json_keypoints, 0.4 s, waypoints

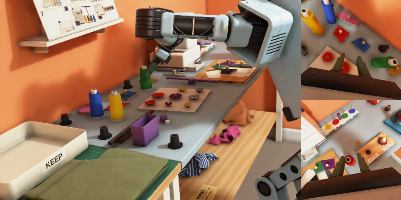R 559 -327 178, 65 0 -76, 0 -100 0, 36. L 502 388 115, 35 49 -80, 81 -58 0, 36. Base. Camera -744 1214 551, 78 -52 -35, -58 -81 -10
{"right": {"points": [481.6, -327.0, 269.5, 559.2, -298.6, 178.0, 559.0, -355.0, 177.7]}, "left": {"points": [459.5, 329.3, 210.3, 524.6, 371.8, 114.6, 478.8, 404.6, 114.6]}, "base": [0.0, 0.0, 0.000]}

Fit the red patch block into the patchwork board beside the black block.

{"left": {"points": [509.2, 427.7, 185.9, 548.8, 494.9, 90.5, 493.1, 503.6, 90.1]}, "base": [0.0, -0.1, 0.000]}
